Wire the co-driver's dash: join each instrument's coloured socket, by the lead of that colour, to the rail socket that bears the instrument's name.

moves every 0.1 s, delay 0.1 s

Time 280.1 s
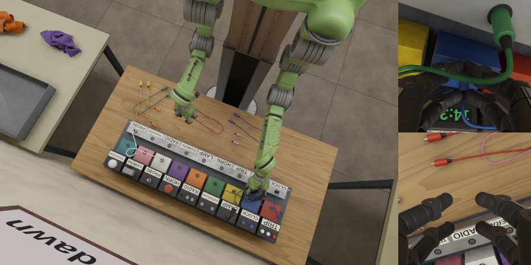C576 R484770337500600500573500432023t518480647i518520647m482520646r482480647e504730408 L567793242497584446600499494000t518503645i518494646m482490646r482508646e590741350

hold
L500499502
hold
hold
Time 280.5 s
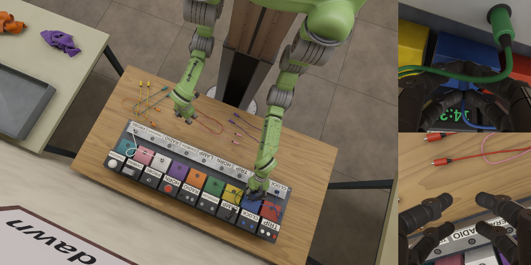C576 R484770337500600500573500432023t518480647i518520647m482520646r482480647e504729408 L567793242497585447600499494000t518503645i518494646m482490646r482508646e589741350

R489500493 Lt500476485i500536475m500536476
R477500485e494497479 L501498503t500483490i500528483m500529484r500471483
R467500477e490495470 L501490509t500500498i500507495m500509495r500492495e502500507
R462499475e486497466 L501481516501500500500t500515501i500488500m500492500r500510500e503500511
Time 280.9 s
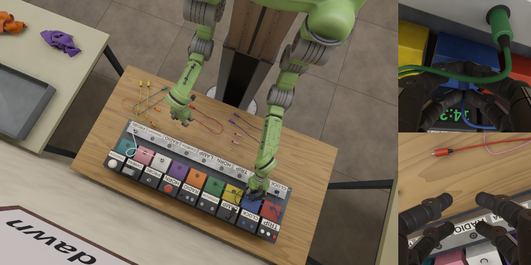C576 R478770332501600500573500432023t518480647i518520647m482520646r482480647e503729404 L567792242497585447600499494000t518504645i518494646m482490646r482508646e589740350

R458500478e483502467 L501474519506500500500t500515501i500486501m500486502r500516502e501496504
R457499484 L501472518511500499500e498490492
R461500494 L500471515516500499500
R466500503 L500470514519500499500
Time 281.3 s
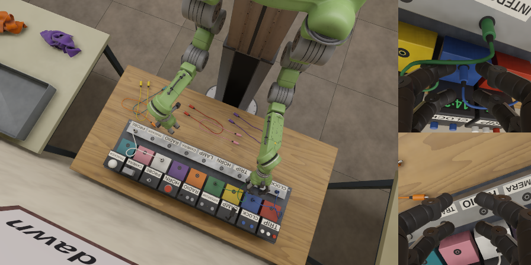C576 R461770324501600500573499432023t518480647i518520647m482520646r482480647e496728390 L568783250498590456600499494021t518519647i518482646m482482646r482519646e590739352

R473500509 L501469514518500499500
R480499509 L502471514515500499500i500499500
R490499506 L502481509510500499500
R497499503
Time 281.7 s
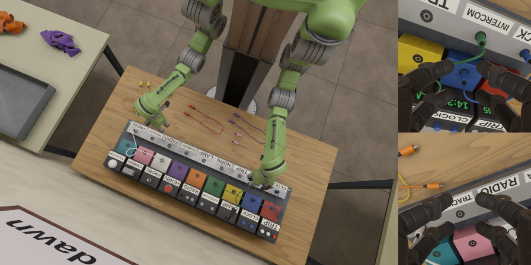C576 R451770326501600500573499432023t518480647i518520647m482520646r482480647e493729388 L568771256499597477600499494024t518520647i518480647m482480647r482520646e588731343

hold
hold
hold
hold
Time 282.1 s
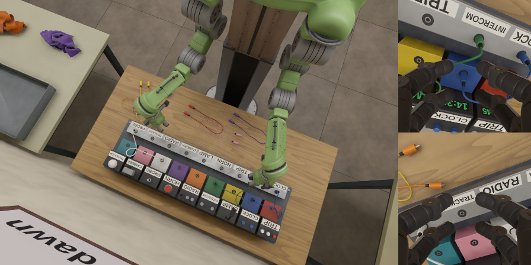C576 R450770327500600500573500432023t518480647i518520647m482520646r482480647e492729388 L568771256500598479600499494024t518520647i518480647m482480647r482520646e587730341

B500504500
B500515500
B500531499
B501543499
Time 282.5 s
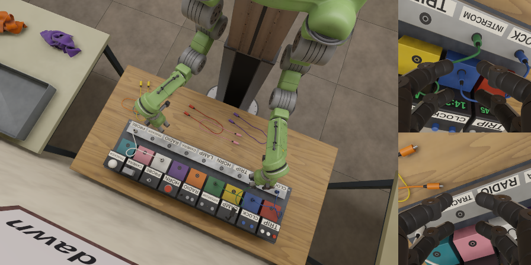C576 R452770326501600499573499432023t518480647i518520647m482520646r482480647e494729387 L570770255500598479600498494024t518520647i518480647m482480647r482520646e589730340

B501548499
B501545499
B500535499
L495497504 B500519499
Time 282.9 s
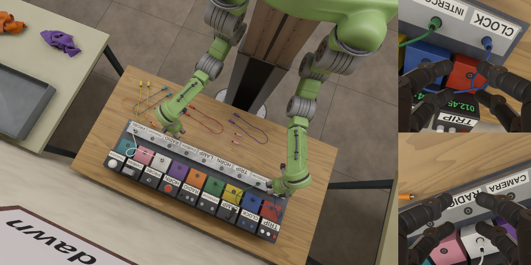C576 R472769317500600500573500432023t518480647i518520647m482520646r482480647e511729380 L590771246499598479600500494024t518520647i518480647m482480647r482520646e606730333

hold
hold
hold
hold
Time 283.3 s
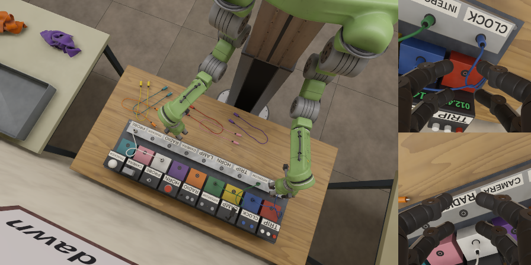C576 R472770318501600500573499432023t518480647i518520647m482520646r482480647e515729378 L589770246500598479600499493024t518520647i518480647m482480647r482520646e610730331

hold
R506498499
hold
hold
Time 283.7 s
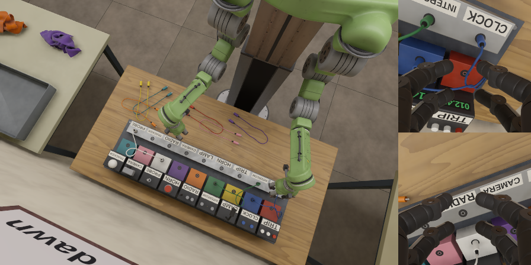C576 R473770317500600500573500432023t518480647i518520647m482520646r482480647e515729378 L591771246499598479600499493024t518520647i518480647m482480647r482520646e610730331

hold
hold
L493500513505496500500
L488501526510492500500
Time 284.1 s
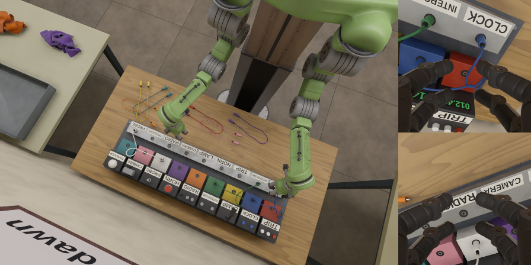C576 R473770318500600500573500432023t518480647i518520647m482520646r482480647e515729378 L590771246500598479600499494024t518520647i518480647m482480647r482520646e610730331

L483501537513489500500
L481501542515488501500
L479502546516488502500
L478503547516488502500
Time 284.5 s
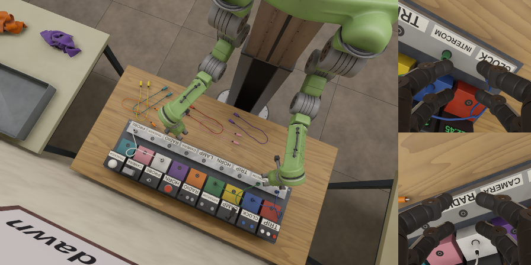C576 R473770317500600500573500432023t518480647i518520647m482520646r482480647e515729378 L583771262501600498600499509024t518520647i518480647m482480647r482520646e609725333

L478504547517488503500
L478505547517488504500
L479507547516487505500e502494511
L479509547516487505500e504502512
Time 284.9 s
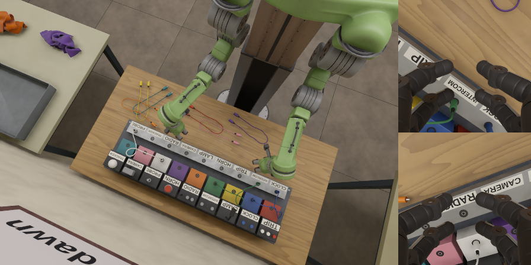C576 R473770317500600500573500432023t518480647i518520647m482520646r482480647e515729378 L573773281495598520597499526024t518520647i518480647m482480647r482520646e609719338

L480510546516487506500e505505513
L480511546516488507500e506504515
L481512545515488507500e508506517
Re500499499 L481513545515488508500e509511519
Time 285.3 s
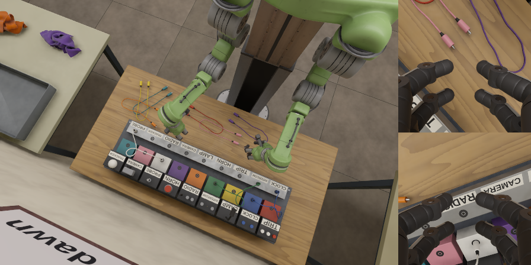C576 R473770317500600500573500432023t518480647i518520647m482520646r482480647e515729378 L565777300483591538591500542024t518520647i518480647m482480647r482520646e611720344

L481513546515487509500e511511522
Re500499500 L481512546514487509500e513510524
L482513545513487510500
L483514545513488510500
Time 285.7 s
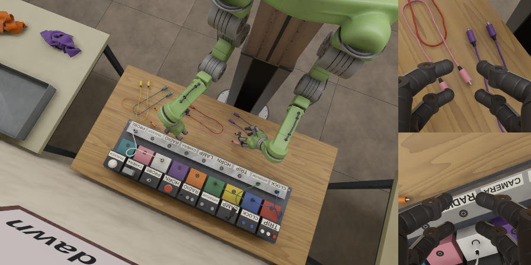C576 R473770317500600500573500432023t518480647i518520647m482520646r482480647e515729378 L556782319466580550582500557024t518520647i518480647m482480647r482520646e616724353

L484515542513488511500
L486516538512487511500
L489519530511487512500
L493521523511488513500
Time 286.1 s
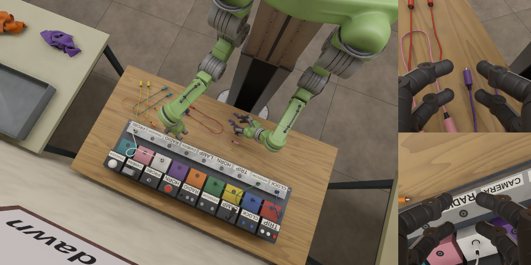C576 R473770317500600500573500432023t518480647i518520647m482520646r482480647e515728378 L549788335446564555571499571024t518520647i518480647m482480647r482520646e622728363

L497521514509489512500
L499518507507490510500
L500511503504494506500
hold
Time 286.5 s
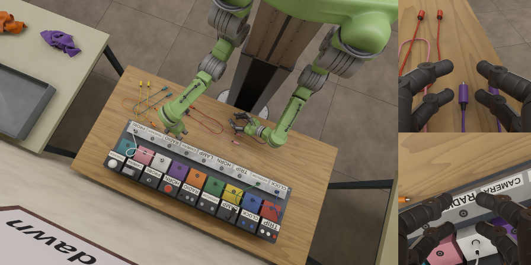C576 R473770317500600500573500432023t518480647i518520647m482520646r482480647e515728378 L547796340430548553560500580024t518520647i518480647m482480647r482520646e624731368

L500500501500499500500
hold
L501500501
L501501501t500497500i500503500m500503500r500498500
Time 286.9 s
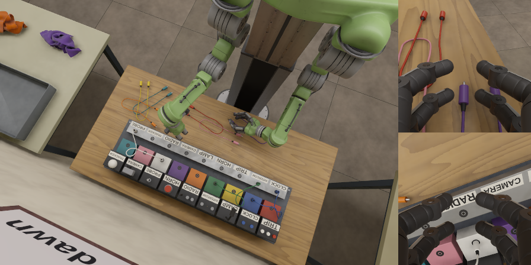C576 R473770317500600500573500432023t518480647i518520647m482520646r482480647e515728378 L547796340429547552559500581024t518520647i518480647m482480647r482520646e624732369

L501507501501500501500t500497499i500505499m500505499r500495499
L501514500t500489496i500516494m500516494r500484494
L501517500501501502500t500499500i500502500m500502500r500498500
L501516500t500493498i500510497m500510497r500491497
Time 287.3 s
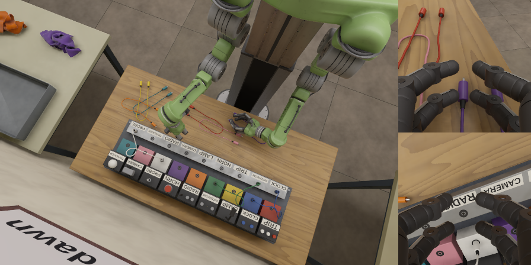C576 R473770317500600500573500432023t518480647i518520647m482520646r482480647e515728378 L548800340428546553559500581007t518513644i518489644m482490644r482511644e623733368

L501513500501500502500t500504502i500493503m500493503r500506503
L501510500
Lm500492503r500507503
Li500497501
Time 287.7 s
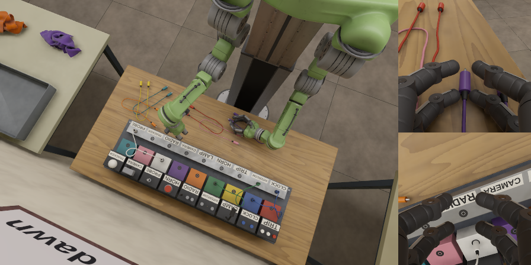C576 R473770317500600500573500432023t518480647i518520647m482520646r482480647e515728378 L548805340427543553559500581014t518515646i518485646m482488645r482514645e622736365

L501503502t500496500i500504500m500502501r500498501
Lm500503501r500497501
Lt500496500i500505500m500503501
Lt500496500i500505500m500505500r500496500
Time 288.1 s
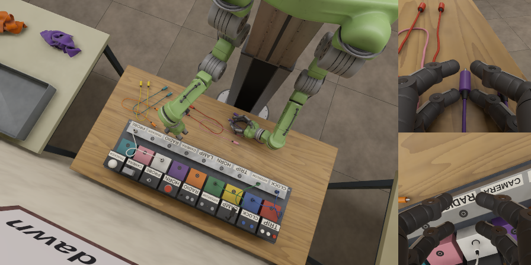C576 R473770318500600500573500432023t518480647i518520647m482520646r482480647e515728378 L548804340427543553559500581009t518512646i518487646m482488647r482513647e621736365

Lt500496500i500505500m500506500r500495500
Lt500496501i500505500r500494500
Lt500496500i500505500m500507499
Lt500496500i500504500r500493499
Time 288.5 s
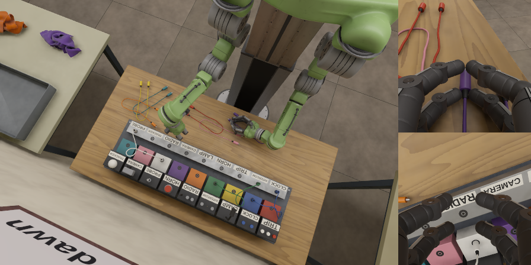C576 R473770317500600500573500432023t518480647i518520647m482520646r482480647e515729378 L548804340427543553559500581000t518508647i518493647m482490648r482512648e621736365

Lt500498500i500501500m500503499r500497499
Lt500496498i500505497m500508496r500492496
Lr500492497
Lt500496498i500507497m500509497r500491497
L500499502
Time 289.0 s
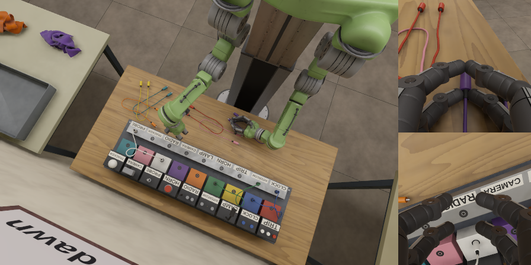C576 R473770318500600500573500432023t518480647i518520647m482520646r482480647e515729378 L548804340427543553559500581000t518506646i518494646m482491647r482512647e621736365

L500492502i500506498
L499484502498500498500
L499478502495500493500t500487493i500519490m500521489r500478490
L498476503492500489500t500477486i500532479m500534478r500466479
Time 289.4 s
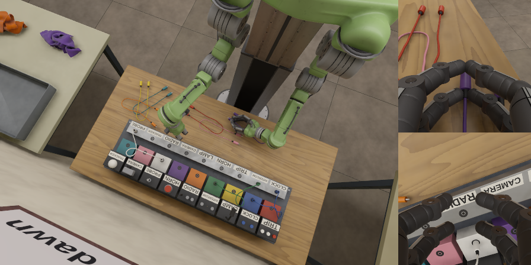C576 R473770317500600500573500432023t518480647i518520647m482520646r482480647e515729378 L547800340429546553559500581000t518506647i518494647m482492647r482511647e623734367

L498476503490500486500t500473483i500537473m500540472r500460473
L498477503489500486500m500539472
L498477502490500487500
L498482502493500491500
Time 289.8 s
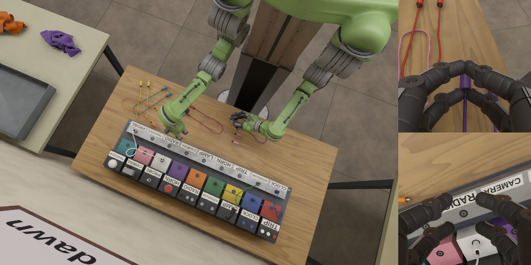C576 R473770318500600500573500432023t518480647i518520647m482520646r482480647e515728378 L547791341440566544559500581000t518504646i518495646m482492647r482510647e629728371

hold
L500498501
hold
hold
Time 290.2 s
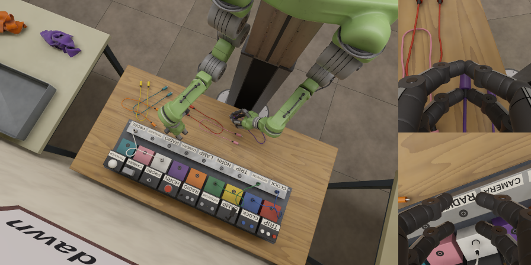C576 R473770317500600500573500432023t518480647i518520647m482520646r482480647e515728378 L546788341444571541559500581000t518504646i518495646m482492647r482510647e632725371

hold
L496493490496499495500e497503493
Re500500500 L491486479493498489500e493508485
L486479469490497486500
L485478466489496484500
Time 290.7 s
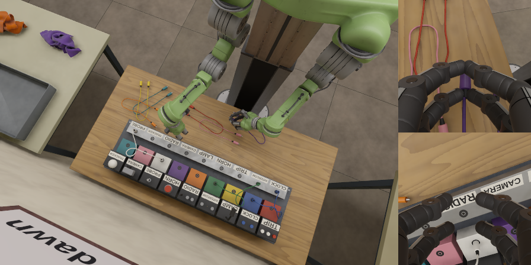C576 R473770318500600500573500432023t518480647i518520647m482520646r482480647e515729378 L545786337448577537558500581000t518504646i518495646m482492647r482510647e630726368

L484476463489496483500
L484477463489496483500
L484477462489496483500
L484478462489497483500
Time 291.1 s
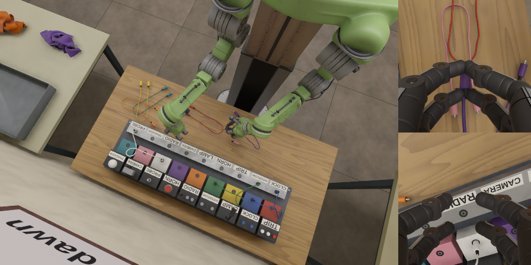C576 R473770317500600500573500432023t518480647i518520647m482520646r482480647e515728378 L539777321466591522554500584000t518504646i518495646m482492647r482510647e620724357

L484480461489497483500
L484485460490496483500
L484490458490496483500
L483495457490496483500
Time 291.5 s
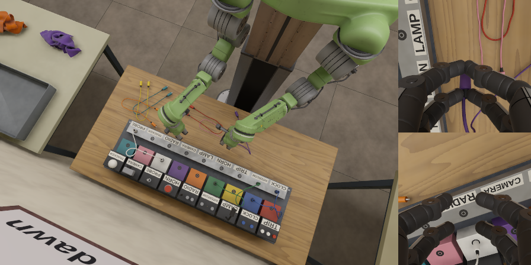C576 R473770317500600500573500432023t518480647i518520647m482520646r482480647e515728378 L533770305489599507549499587000t518504646i518495646m482492647r482510647e602718344

L483502457490496483500
L484510459490496483500
L487521466490497482500
L490529475491497483500
